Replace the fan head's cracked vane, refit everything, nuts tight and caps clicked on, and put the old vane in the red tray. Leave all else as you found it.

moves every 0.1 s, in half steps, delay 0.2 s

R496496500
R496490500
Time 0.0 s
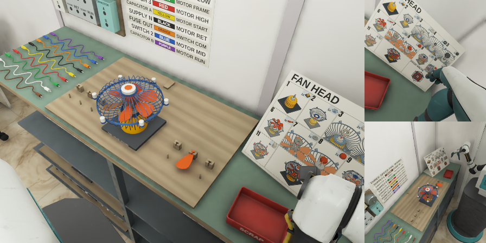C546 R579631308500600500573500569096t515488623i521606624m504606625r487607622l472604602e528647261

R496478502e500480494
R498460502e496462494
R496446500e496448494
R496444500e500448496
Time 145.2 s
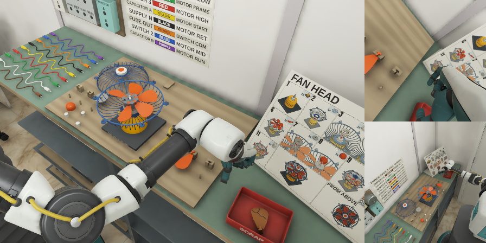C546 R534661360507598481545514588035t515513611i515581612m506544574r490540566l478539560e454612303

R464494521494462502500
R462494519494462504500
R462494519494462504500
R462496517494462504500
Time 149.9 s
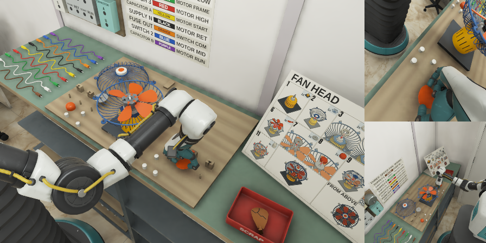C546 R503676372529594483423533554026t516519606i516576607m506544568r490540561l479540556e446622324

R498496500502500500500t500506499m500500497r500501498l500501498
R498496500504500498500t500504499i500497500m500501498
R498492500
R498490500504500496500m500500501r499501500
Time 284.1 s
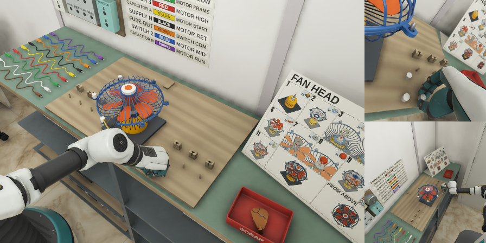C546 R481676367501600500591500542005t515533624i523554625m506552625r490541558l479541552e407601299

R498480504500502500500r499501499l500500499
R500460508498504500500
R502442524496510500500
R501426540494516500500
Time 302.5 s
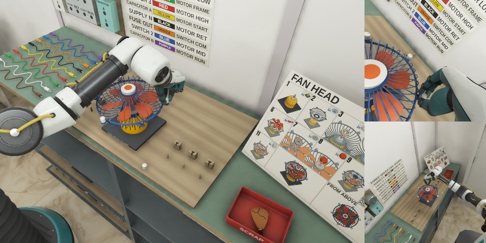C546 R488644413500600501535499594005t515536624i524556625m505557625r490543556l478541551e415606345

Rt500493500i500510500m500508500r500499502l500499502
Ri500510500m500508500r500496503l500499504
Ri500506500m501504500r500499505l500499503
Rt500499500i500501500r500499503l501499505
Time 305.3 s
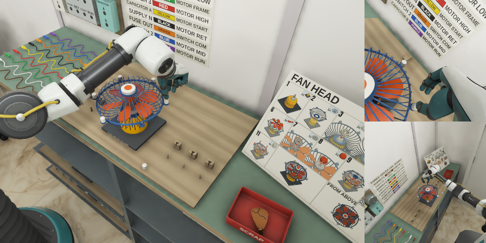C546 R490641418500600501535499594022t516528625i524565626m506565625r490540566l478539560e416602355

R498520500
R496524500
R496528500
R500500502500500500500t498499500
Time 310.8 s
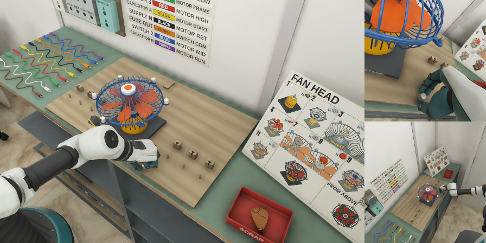C546 R473676372500600501583500556012t515533624i524560625m507560625r490540566l478539559e407599297

Rt500505500i500496500m500496500
Rt500499500i500496500m499500500
Rt500503498i500499499m500498499
Rt500508497i499498499m500497498r500500499l500500499
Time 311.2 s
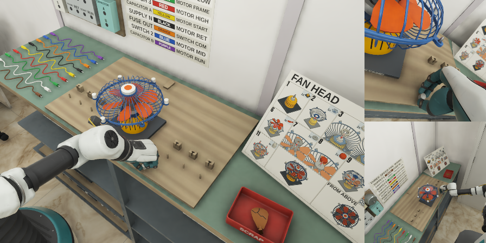C546 R473676372500600501583500556008t515535625i524557626m506558626r490540566l479539559e407599297

Rt501510497m500496498r500500497l501500497
Rt501507498m500497499
Rt501507498i499496498r500500497
Rm500496498r500500497l500500498
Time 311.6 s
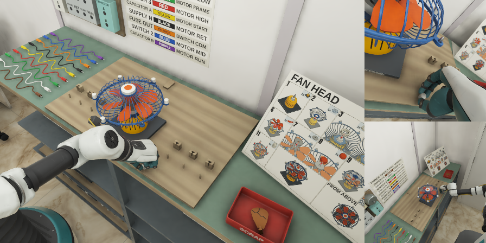C546 R473676372500600501583500556006t515536624i524558625m506558625r490540563l479539557e407599297

Rl500500498
R498492502i499497499r500500497l500500498
R498474506496504500500r500500497l501501498
R496452512492508500500
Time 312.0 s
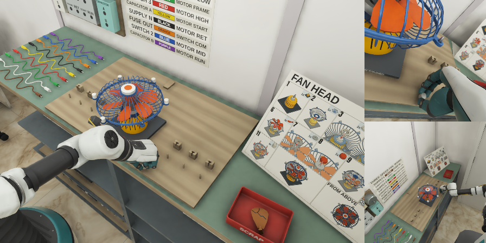C546 R473675373500600501583500556006t515536624i523557625m507557625r490540560l479539555e408598297

R494432522488518498500
R493418532484528500500i500496499r500501498l500501498
R497404534484532500500t501508498
R501396532488532500500t501510497i499495498m499496498
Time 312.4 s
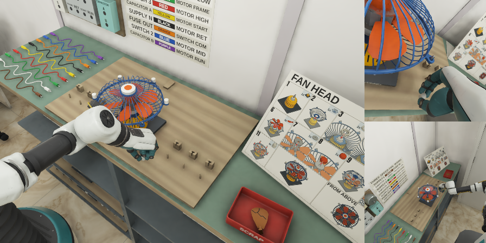C546 R472663376500600493589503545006t516536624i523558625m507557625r491540558l479540553e413592300

R505396534498530500500m499495498r499501499l499501499
R505408540508526500500
R495438540516520496500r499502499
R483470538518516494500
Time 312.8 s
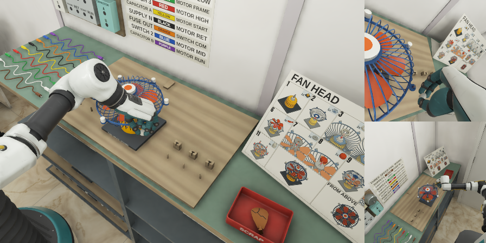C546 R473642384498600491597504524005t516537624i523557625m506557624r490541556l478542551e415596308

R486490524512510496500t500508498i499496499m500497499
Rt500506498m500498499
R498496502
hold
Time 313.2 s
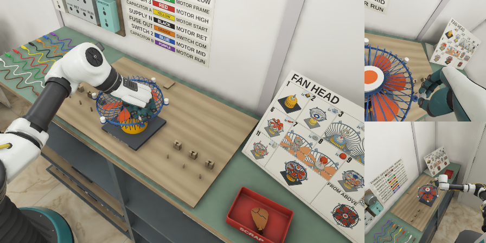C546 R471638389500600500599500516006t515537624i523558625m506557625r490543556l478542551e413602311

R498500502
R496510502
R496520502
R498520502
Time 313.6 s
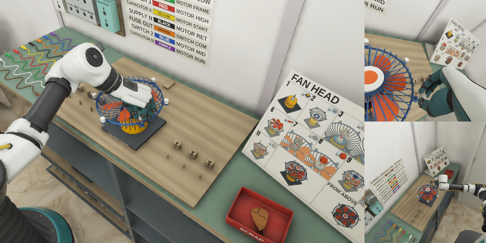C546 R471639389500600500599500516006t515536624i523557625m506557625r490543556l478542551e413603312

R498512502
R498508502
R498508500
hold
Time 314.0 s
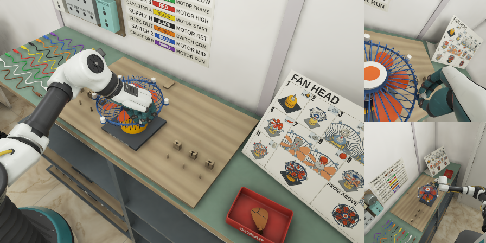C546 R471643389500600500599500516006t515536624i523557625m506557625r490543556l478542551e410607313

hold
R498498502
hold
hold
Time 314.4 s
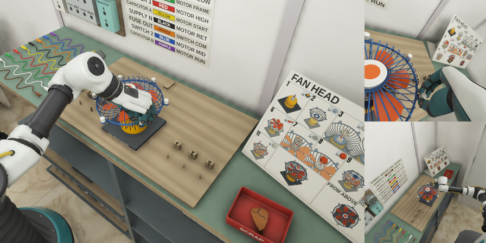C546 R471644389500600500599500516006t515537624i523557625m506557625r490543556l478542551e410607313

Rt500505499i500497499
Rt500502500i500499500m500499500
Rt500499500i500501500m500501500
Rt500497500i500503500m500503500
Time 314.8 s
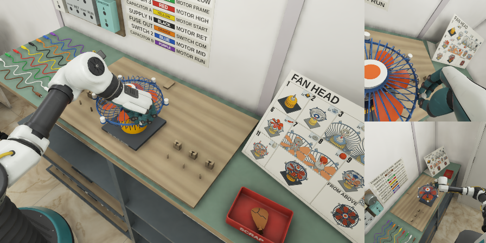C546 R471644389500600500599500516006t515536624i524558625m506557625r490543556l478542551e410608313

Rt500495500i500505500m500505500
Rt500493500i500507500m500507500r500500503l501498504
Rt500495500i500505500r500499504l500499503
Rr500498507l501498506
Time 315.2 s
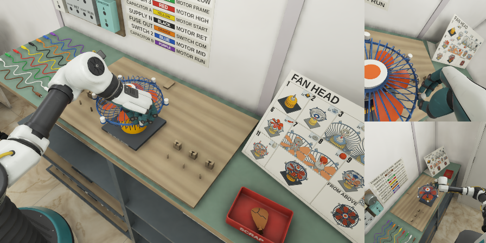C546 R471644389500600500599500516016t515531624i524563625m506562625r490543557l478541552e410608313

Rr500499504l500500503
R498492500r500501503l500500503
R498488500r500500502l500500502
R498486502m501500500r500500502
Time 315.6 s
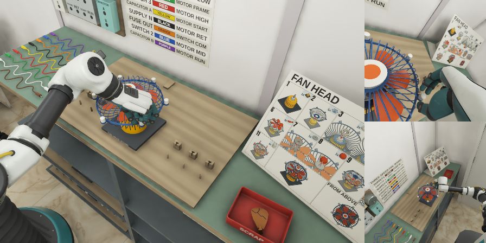C546 R471644389500600500599500516022t515529624i524565625m506565625r490541563l478540557e410607313

R498486502
R498484502r500500501l501500501
R500486502r500499501
R504490502
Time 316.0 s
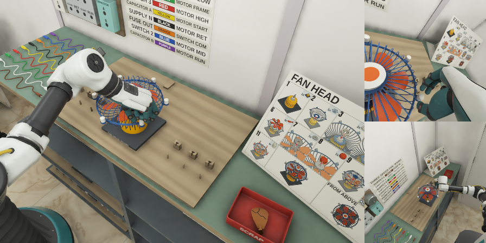C546 R471641389500600500599500516022t515528624i524565625m507565625r490541565l478540558e411605312

R508492502r500499501
R508494502
R508496502
R510496502
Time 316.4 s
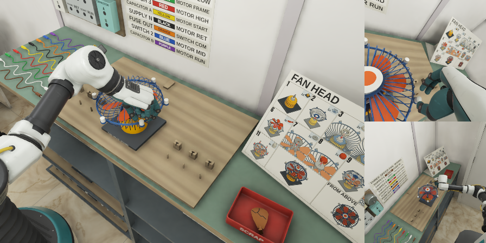C546 R473640390500600500599500516022t515528624i524565625m507565625r490540566l479540559e412605313

R510496502
R508498500
R508498500
R506500502
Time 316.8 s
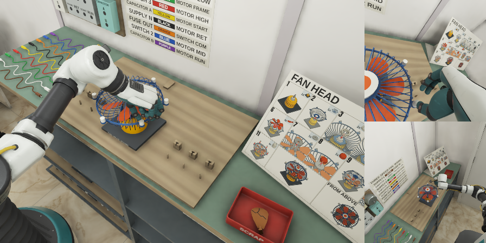C546 R475640390500600500599500516022t515528624i524565625m507565625r490540566l479540559e412606315

R504504502
R502506500
R500506500
R498510500
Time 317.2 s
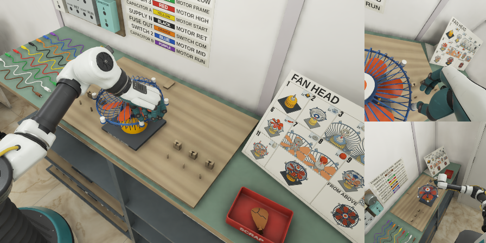C546 R477641390500600500599500516022t515528624i524565625m507565625r490540566l479540559e412607316

R498512500498500500500
R500514500
R500518500
R500522500
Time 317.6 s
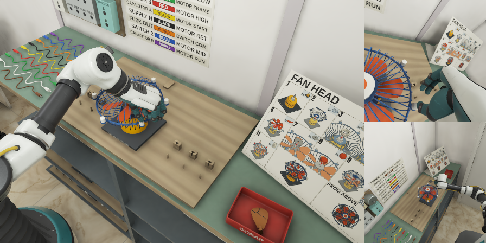C546 R477641390500600500599500517022t515528624i524565625m507565625r490540566l479540559e411608317

R500526500t501500501
R502500504500500500500
R500500502
hold
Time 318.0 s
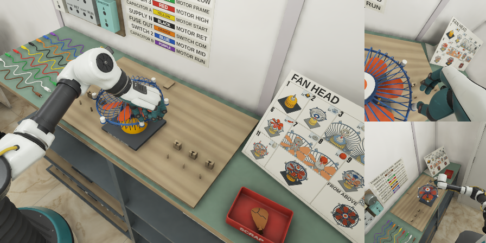C546 R477641390499600500599501517022t515529624i524565625m507565625r490540566l479540559e411608317

hold
hold
hold
R498498500t500499500i500501500m500501500
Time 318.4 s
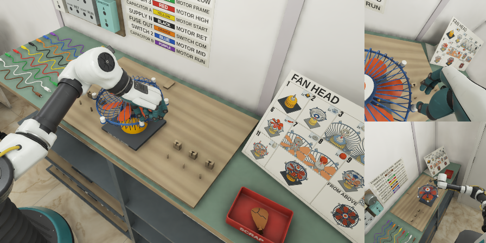C546 R477641390500600500599500517022t515529625i524565625m507565625r490540566l479540559e411607317

R498480498t500486500i500512501m500512501
R500460498t500484499i500511500
R506446496t500489499i500509500
R516442492t500498500i500502500m500502500
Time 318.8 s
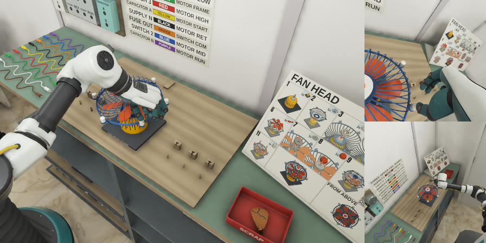C546 R477638390500600500599500517040t515519625i524574626m507574626r490540566l479540559e413604315

R532442485t500490500i500512500m500511499
R544444481t500486500i500515500m500515499
R542452481
R530464487
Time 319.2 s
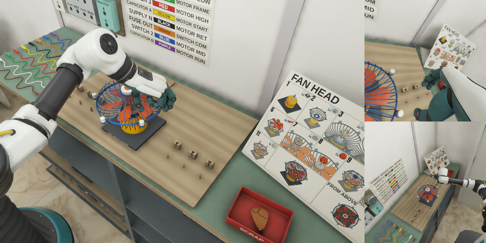C546 R484626386500600500599500517062t515508624i524585626m507585625r490540566l479540559e419591312

R514480494t500498500i500502500
R502492498
hold
hold
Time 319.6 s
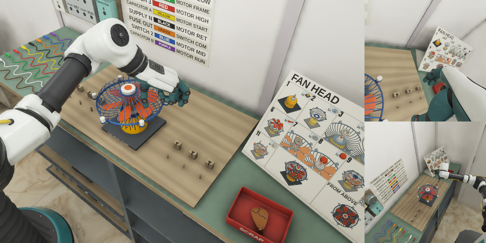C546 R489622384500600500599500517075t515502624i524592626m507592625r490540566l479540559e420587312

hold
hold
R498498502
hold
hold
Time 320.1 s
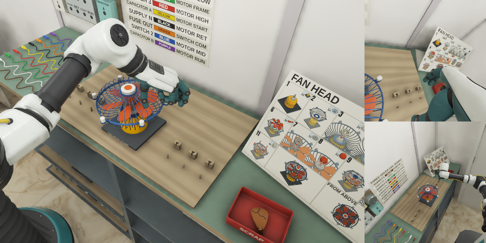C546 R489622384500600500599500517075t515502624i524592626m507592625r490540566l479540559e420587312

hold
hold
hold
hold
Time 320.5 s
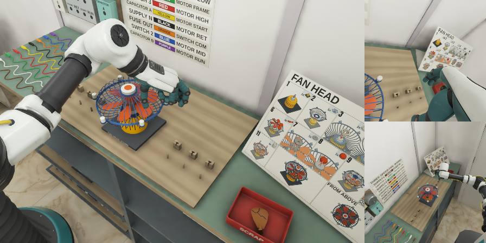C546 R489622385500600500599500517075t515502624i524592626m507592625r490540566l479540559e420588313

hold
hold
hold
hold
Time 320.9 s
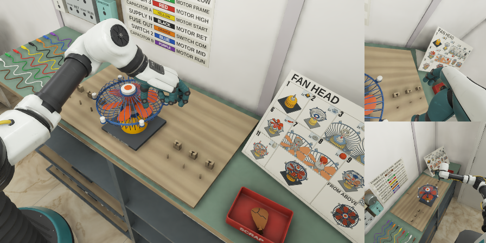C546 R489622385500600500599500517075t515502624i524592626m507592625r490540566l479540559e420588313

done
